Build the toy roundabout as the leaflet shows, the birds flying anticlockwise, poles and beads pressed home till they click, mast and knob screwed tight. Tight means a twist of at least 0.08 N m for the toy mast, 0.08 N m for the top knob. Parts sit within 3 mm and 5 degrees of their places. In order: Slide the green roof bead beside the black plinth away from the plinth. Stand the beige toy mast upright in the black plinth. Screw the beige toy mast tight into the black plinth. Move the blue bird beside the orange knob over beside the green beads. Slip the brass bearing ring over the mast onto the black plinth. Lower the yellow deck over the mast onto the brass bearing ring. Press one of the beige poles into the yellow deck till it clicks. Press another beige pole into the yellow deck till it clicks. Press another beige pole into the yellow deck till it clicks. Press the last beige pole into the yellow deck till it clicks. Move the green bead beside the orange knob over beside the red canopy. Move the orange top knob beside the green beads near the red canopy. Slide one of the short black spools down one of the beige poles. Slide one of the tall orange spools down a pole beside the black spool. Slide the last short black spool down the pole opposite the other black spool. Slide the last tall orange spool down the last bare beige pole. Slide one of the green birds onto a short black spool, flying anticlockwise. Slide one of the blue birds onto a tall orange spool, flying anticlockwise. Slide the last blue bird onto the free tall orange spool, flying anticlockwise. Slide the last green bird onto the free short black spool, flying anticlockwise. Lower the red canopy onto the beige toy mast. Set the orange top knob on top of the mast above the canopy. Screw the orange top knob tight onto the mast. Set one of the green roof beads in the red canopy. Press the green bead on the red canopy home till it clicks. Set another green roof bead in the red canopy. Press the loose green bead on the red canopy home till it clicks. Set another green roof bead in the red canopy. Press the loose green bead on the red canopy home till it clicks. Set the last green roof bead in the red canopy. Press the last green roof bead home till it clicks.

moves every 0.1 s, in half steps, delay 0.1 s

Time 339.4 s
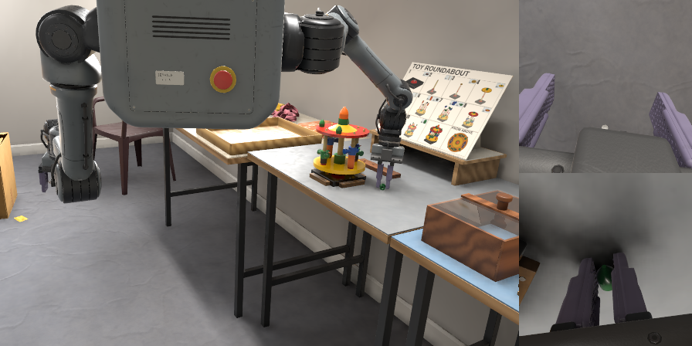C519 R605621590494599484594500467017e555502578 L350638595487597520599511508094e400593505

R497438506516488512500
R493444508520482516500
R490454507524480519500
R491462509526480518500
R491466509526480515500
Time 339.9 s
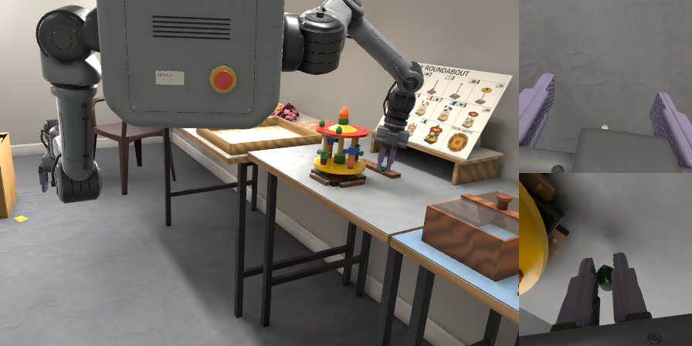C519 R603606592482598500597517483017e560491575 L350638595487597520599511508094e400593505

R491466509528480514500
R491466509528480514500
R491464509528482514500
R491462509530482513500
R491464509531482511500
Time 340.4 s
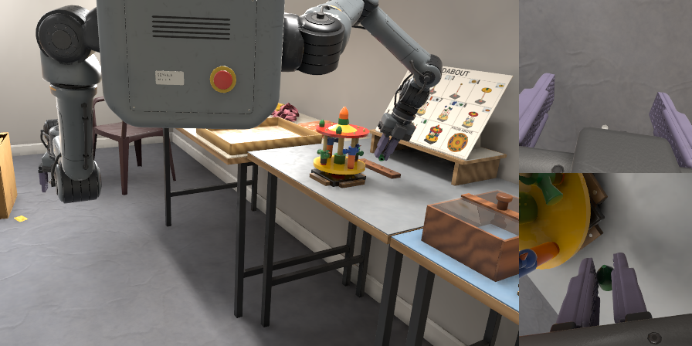C519 R601597595469593519595531505017e566486571 L350638595487597520599511508094e400593505

R491464509531482511500e546472464
R493462508531482511500e559462448
R493462508532482508500e556466447
R491464509532484508500e551476450
R490466510532484508500e553482447
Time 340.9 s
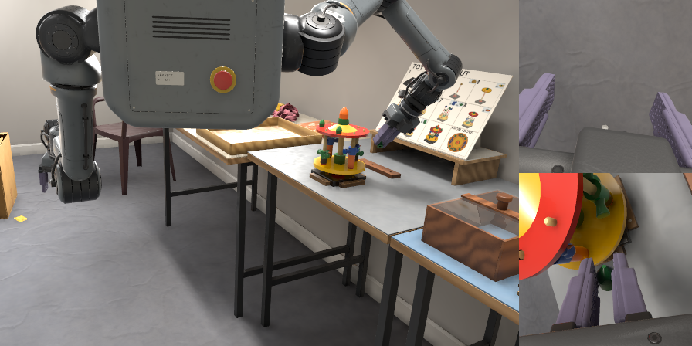C519 R599586597454580540588534533017e581477558 L350638595488597520599511508094e400593505

R490466512533486507500e553486442
R489466513535486506500e549494447
R488470511535486506500e547500448
R486472512534488504500e543504450
R483474516534490504500e542512451
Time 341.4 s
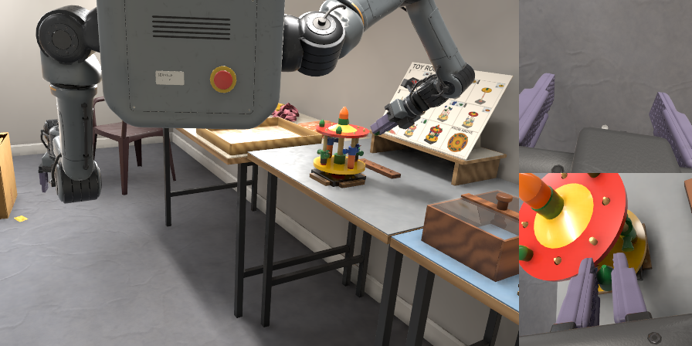C519 R595577601443561556580525555017e595476544 L350637595488597520599511508094e400593505

R482478517536490503500e541520453
R482480517536490503500e539524454
R480484518533492503500e534528461
R482488517530494502500e529530466
R485492515523496501500e524528473
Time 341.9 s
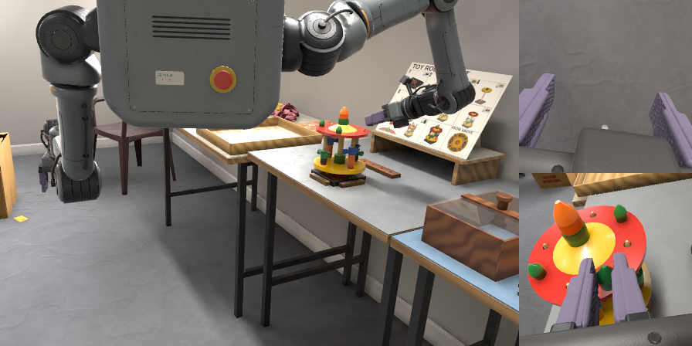C519 R590572605437539567574507567017e605483532 L350638595487597520599511508094e400593505

R488496511516498500500e518522479
hold
R498500501503500501500
hold
hold
